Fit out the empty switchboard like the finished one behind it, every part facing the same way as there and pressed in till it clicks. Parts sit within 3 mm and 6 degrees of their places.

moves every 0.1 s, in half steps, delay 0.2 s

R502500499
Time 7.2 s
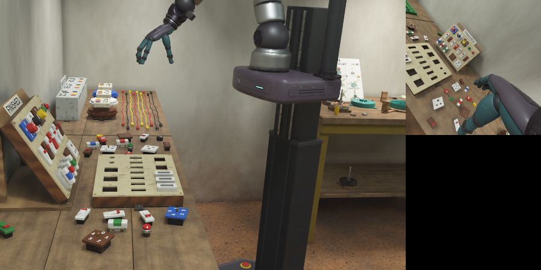C517 R459554660500600500414500450096t515488623i521606624m504606625r487607622l472604602e542444653

hold
Ri501500500r500489501l500498501
Ri502500500m501500500r500458494l502476507
Rm502500500r502437467l506446496
Rm502500500r503451448l507440468
Ri501500500r502479458l505464455
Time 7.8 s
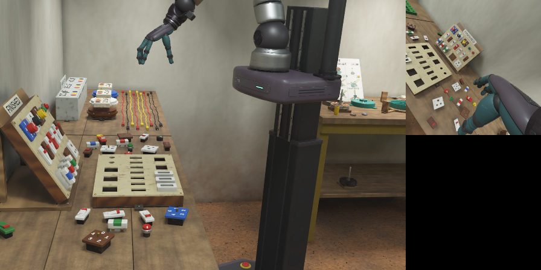C517 R459554660500600500414500450096t515488623i523605624m505606625r489549601l476560605e542444653

Rl501490466
hold
Rr500500498l500502495
Rr500500498l500501497 B500503495
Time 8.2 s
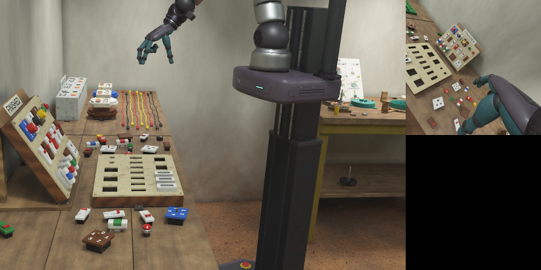C517 R459554660500600500414500450096t515488623i524605624m506606625r490539570l478538563e542444653

Rr500500498l501500498 B501509482
R502498499r500500498 B503518464
B504527448
B505533437
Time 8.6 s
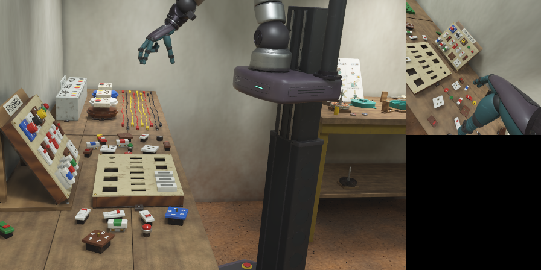C517 R462554662500600500411500454096t515488623i524605624m506606625r490539568l479539560e544444651

Rr500501499 B506536432
B506536432
B506533437
B505526447
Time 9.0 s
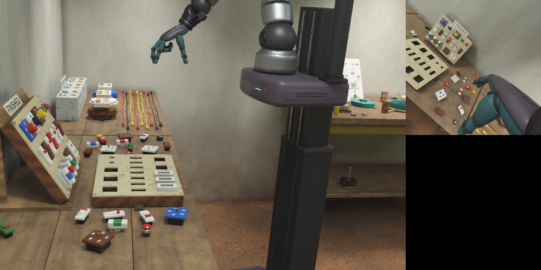C517 R476554668500600500404500474096t515488623i524605624m506606625r490540567l479539560e553444641

B503518463
B501509481
hold
hold
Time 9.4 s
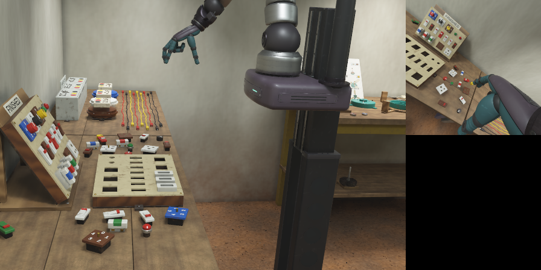C517 R482554670500600500401500483096t515488623i524605624m506606625r490540567l479539560e557444635

hold
hold
hold
R496532493t500508501i500489501m500492500
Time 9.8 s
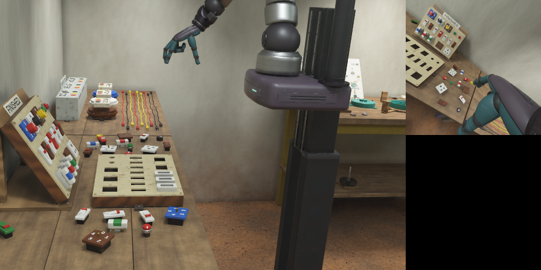C517 R482554671500600500402500483096t515488623i524605624m506606625r490540567l479539560e557444636

R491566491t500512501i500485501m500488500
R486600485500498500500t500514501i500487500m500488500
R481616485t500512500i500489500m500488500
R482624482t500513500i500488500m500488500
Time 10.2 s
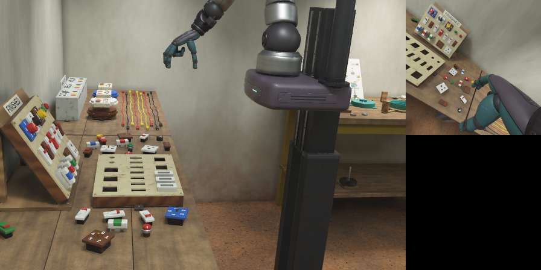C517 R481562670500600500402500482078t515500624i524591625m506595625r490540567l479539560e556447642

R482626482500498500500t500513500i500488500m500488500
R482626482t500511500i500495500m500489500
R480626483501498502500t500503500i500496500m500495500
R479626481501498502500t500502500i500498500m500496500
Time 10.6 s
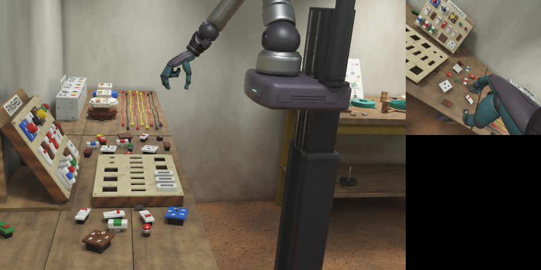C517 R477585667500600499402500481047t515516624i524578625m506578625r490540567l479539560e553460661

R482626482t500503500i500497500r500500499
R482626482500498500500t501515498i499492499m500492498r500500497l500500498
R483624484503498501500t500505499i500497499m500497499r500500499l500500499
R486618485t500497500i500502500m500501500r500500501l500500501
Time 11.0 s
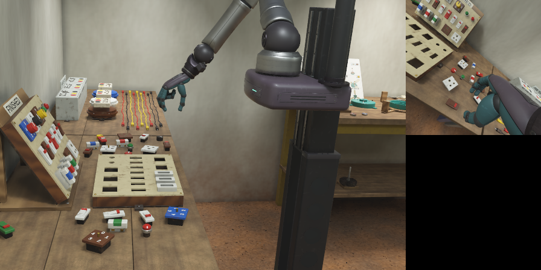C517 R474604665500600499402500480038t515521624i523573625m506574625r490540566l479539559e552481678

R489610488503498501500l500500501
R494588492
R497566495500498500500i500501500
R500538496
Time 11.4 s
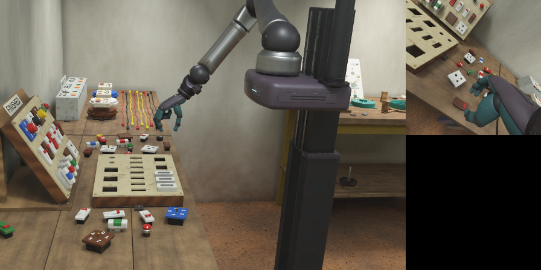C517 R472624663500600500402500479041t515519624i523575625m506575625r490540566l479539560e551502687

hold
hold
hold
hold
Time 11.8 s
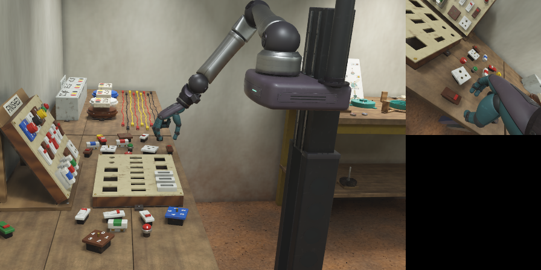C517 R472627663500600500402500478042t515518624i523575625m506575625r490540566l479539560e551507688

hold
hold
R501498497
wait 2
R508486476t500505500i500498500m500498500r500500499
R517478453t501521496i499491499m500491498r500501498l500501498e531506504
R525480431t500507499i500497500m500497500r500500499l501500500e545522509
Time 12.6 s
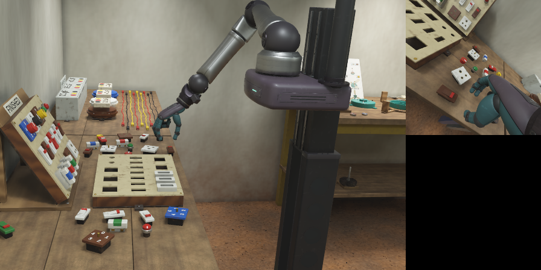C517 R472627662500600500402500478042t515518624i523575625m506575625r490540566l479539560e551507688

R530492422t502521494i499489498m500489497r500500498l500500498e548546511
R525506431t499490502i501502500m500502501r500500501l500500501e537554510
R518516448i501503501l500500501e527554509
Rm500506502e513538504
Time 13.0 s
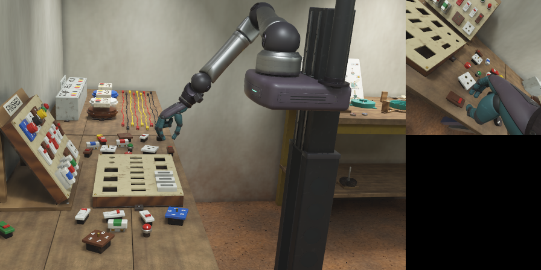C517 R476625652500600500402500478014t516537621i523566624m506566623r490540564l479539558e558512690

R504508487e505520502
Ri500501500e500506500
Re500502500
Re500500500
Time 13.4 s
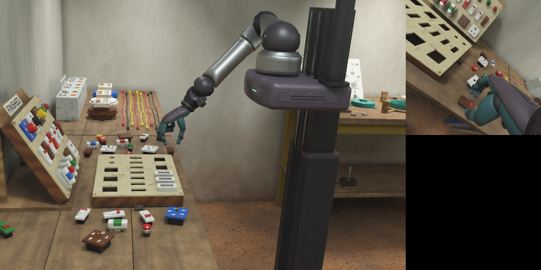C517 R477627647500600500402500479034t515522624i524571626m506572625r490540566l479539559e560517690

Re500500500
R502500499501502502500e500500500
Re500498500
R502508499500500500500e504518500
R502526499498500501500e510538502
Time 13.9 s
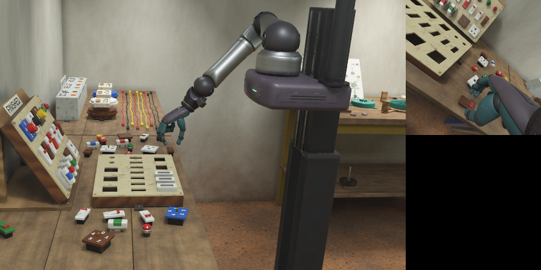C517 R477627647500600500402500479035t515522624i524572625m506572625r490540566l479539559e560517690

R500538500e513552503
R502538499e510548502
R500528500e504530503
R502514499e504518500
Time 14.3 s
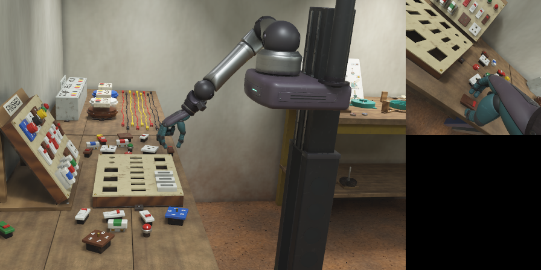C517 R477632647500600499402499479035t515522624i524572625m506572625r490540566l479539559e562523691

Re498504501
hold
hold
hold
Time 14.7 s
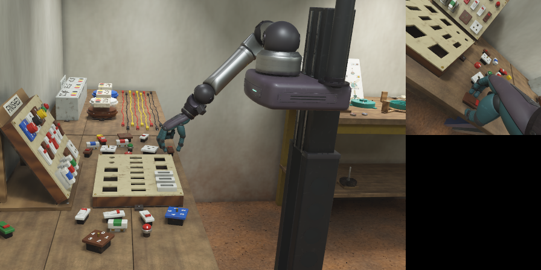C517 R477634648499600499402499479035t515522624i524572625m506572625r490540566l479539559e562525691

Rt500505500i500495500m500495500
hold
Rt500505500i500495500m500495500
Rt500504500i500495500m500495500
Rt500504500i500495500m500495500
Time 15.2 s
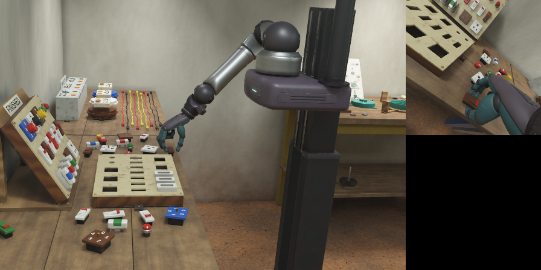C517 R477634647499600499402499479027t515526624i524568625m506567625r490540566l479539559e562525691

Rt500504500i500495500m500495500
Rt501503499i500498499m500499499
Rt501510497i499496498m500497498r500500498l500500498
Rt502517495i499493498m500494497r500500497l501500497
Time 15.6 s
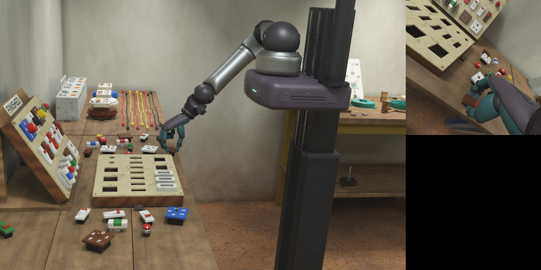C517 R477634647499600499402499479021t515527625i524564626m506563626r490540566l479539559e562525691

Rt502517495i499492498m500492497r500500497
Ri499491498r500500497l501501497
R500496500i498491497r500500497
R501490497m499492497r500500497l500500498
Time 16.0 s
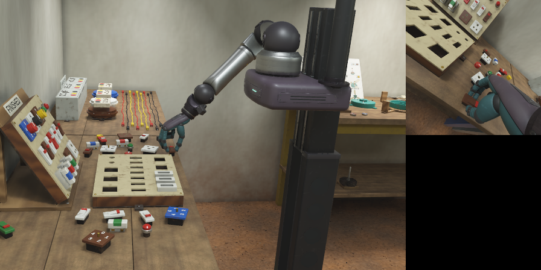C517 R477634647499600499402499479019t515529624i524564625m507564625r490540563l479539557e562525691

R499462494500492500500r500500497l500500498
R498434483500484500500
R494418458500472500500t501517495r500501497l500501498
R489424431500462500500
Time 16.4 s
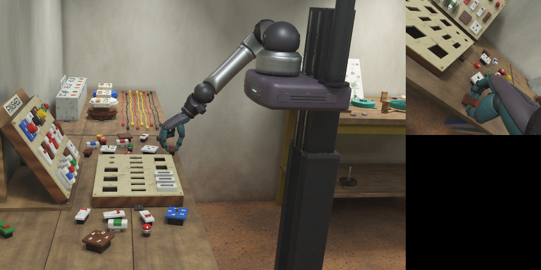C517 R477631647499600499403499477019t515529624i523563625m506563625r490540559l479540554e560519691

R487442408500454500500
R483462396500450500500r499501499l500501499
R481478388500450500500
R482490386500450500500
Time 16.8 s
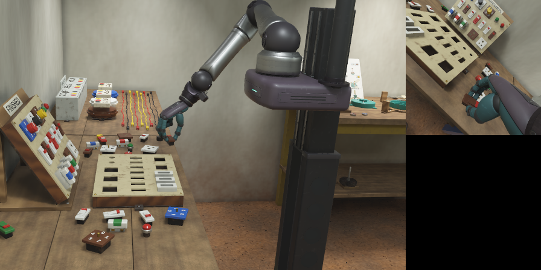C517 R475619637499600500410499457019t515529624i523563625m506563625r490541557l478541552e546503686

R483496383500450500500r500502499
R483498383500450500500
R483498383500450500500
R484498385500450500500
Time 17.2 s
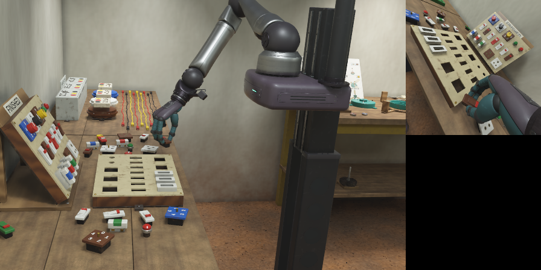C517 R472617616500600499428499431019t515529624i523563625m506563625r490543556l478542551e527498679

R484498385500450500500
R483498383500450500500
R483500383500450500500e392478391
R482500386500450500500e400478380
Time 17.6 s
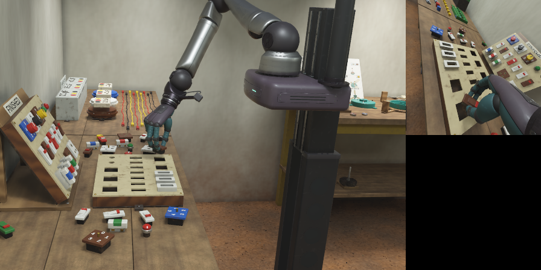C517 R469617600500600500447500415019t515529624i523563625m506563625r490543556l478542551e508495666

R482498386498452501500e410480373
R484498385498452501500e421486372
R484498385498452501500
R484502385500450500500
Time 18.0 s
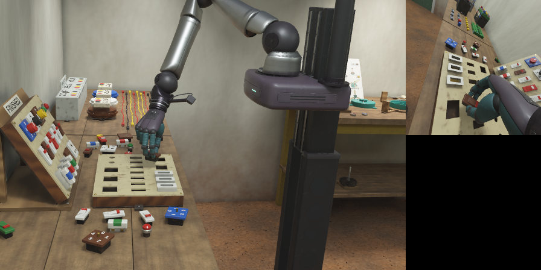C517 R466618581500600499472499404019t515529624i523563625m506563625r490543556l478542551e493491646

R483508387500450500500
R484514394500452500500
R488522416500460500500
R492526441500470500500
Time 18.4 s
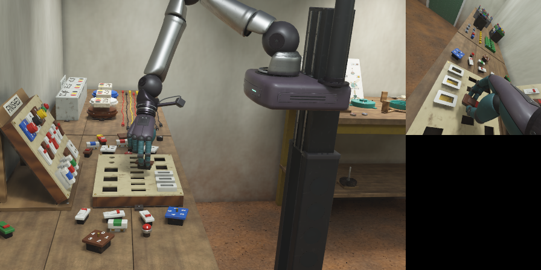C517 R462619560500600499504499400019t514529624i523563625m506563625r490543556l478542551e483492625

R498520470501482502500
hold
hold
hold
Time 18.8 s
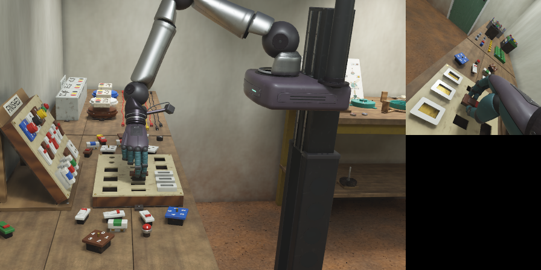C517 R461622552500600500517500401019t514529624i523563625m506563625r490543556l478542551e480496616

hold
hold
hold
R502498504
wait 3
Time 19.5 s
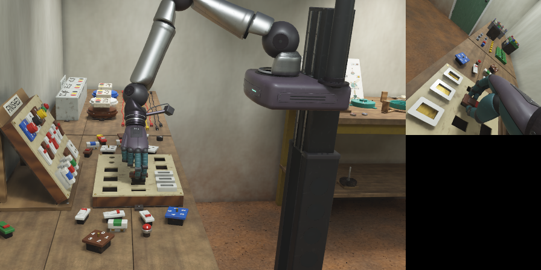C517 R461622552500600500517500402019t514529624i523563625m506563625r490543556l478542551e480496616

hold
R500500500
R499502498501498497500
R500504496501496497500
R501508497
R502510499
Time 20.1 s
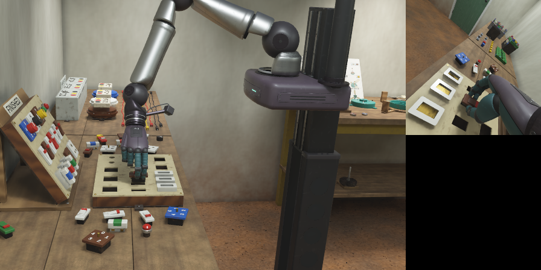C517 R461623552501600500518500402019t514529624i523563625m506563625r490543556l478542551e479496615

R503510501
R501510502
R501510502
R500510500
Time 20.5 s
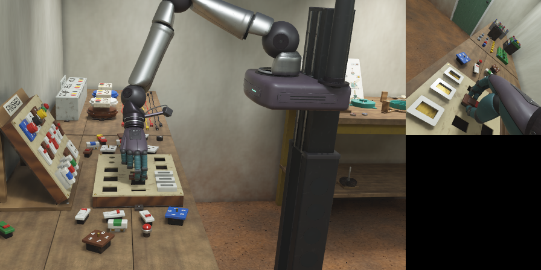C517 R461624552501600500519500402019t514529624i523563625m506563625r490543556l478542551e479498615

R501512502
hold
R503506501
hold
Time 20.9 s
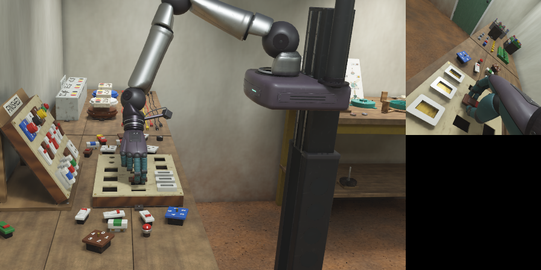C517 R460626552501600500519500402019t514529624i523563625m506563625r490543556l478542551e478499615

hold
hold
Rt501513497i500494499m500494498
R501496502t500504499i500498499m500498499
Rt500499500i500501500m500501500
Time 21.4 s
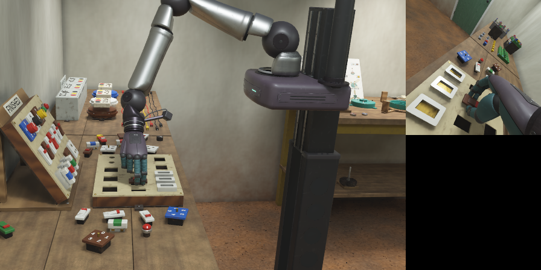C517 R460627552501600500519500402019t514529624i523563625m506563625r490543556l478542551e478500615

R501490502t500497500i499503500m500503500
R503474501t500497500i500504500m500504500e507476492
R503456496497500499500i500503500
R500462482485500497500r500499502l500499501
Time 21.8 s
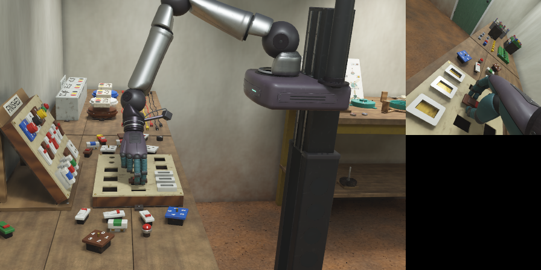C517 R460626552501600500519500402024t514527624i523566625m506566625r490543556l478542551e479499615

R495480469473500496500i500501500m500501500r500498506l500499503
R496504471473500496500t501500500r500499504l500499503
R495518482r500497504l501499506
R501526493r500498504
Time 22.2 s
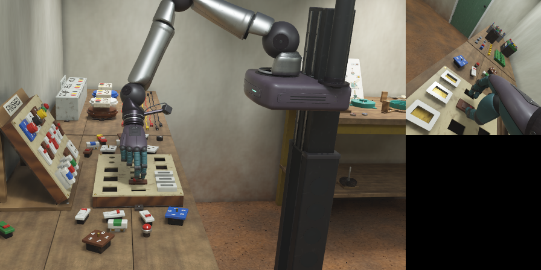C517 R460621548503600492519491402028t514525624i524568625m506568625r490541560l478541553e479500619

R502532499l501499504
R503532501r500500502
R502538499t500499501r500500502
R503538496r500501501
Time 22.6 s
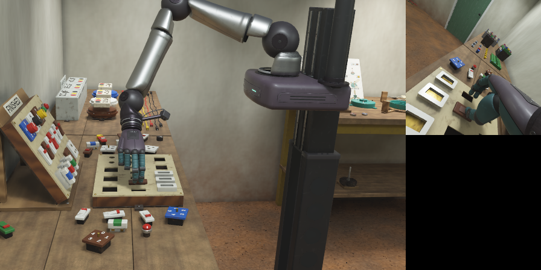C517 R459624547503599487519486403027t515527623i524568625m506569625r490539564l479539559e478504620

R503532496t500496502r500501501
R504510494t499495502
R504488494
R502484495t499494502
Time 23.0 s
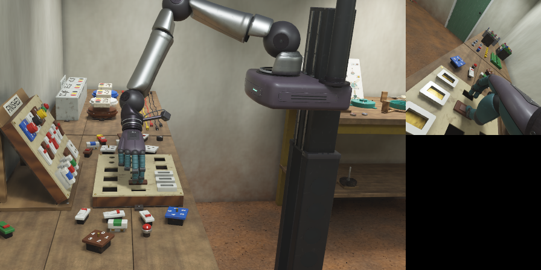C517 R459624548502599488519488402025t515528623i524568625m506569625r490540566l479539559e478504620

R502486499t499495502
Rt500499500
R504492503t500502499
hold
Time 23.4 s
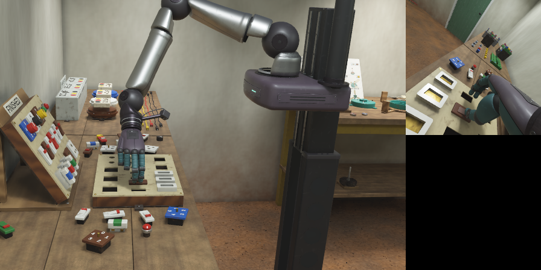C517 R459622546503599487519487403032t514522625i524568625m506569625r490540566l479539559e478503620

hold
R523484479501506502500t500489500i500512500m500512500
R546472454504512503500t500479500i500522500m500522500
R576468425507518501500
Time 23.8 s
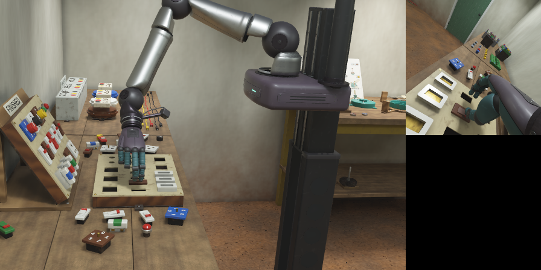C517 R460622547503599487519486403030t515524624i524569625m506569625r490540566l479539559e479502621

R593478410512522501500
R603490398512526501500
R605500397512528501500i500501500m500501500
R600514402512528501500
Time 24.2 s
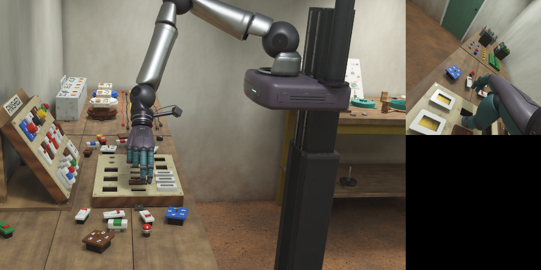C517 R471618535502600491509491401071t515504624i524590625m506590625r490540566l479539559e479498616

R591526411512526501500e478570448
R569538433509520500500e480580456
R546542458507516501500e484578477
R522532482
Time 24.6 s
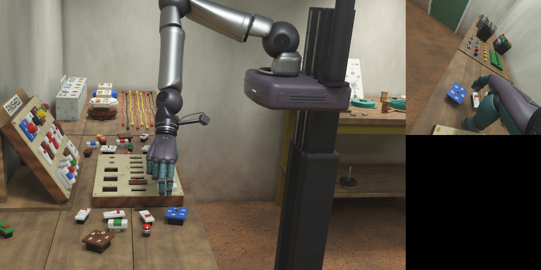C517 R486620519501600497494497400072t515503624i524591625m506591625r490540566l479539559e476507607

hold
R504504498500502500500
hold
hold
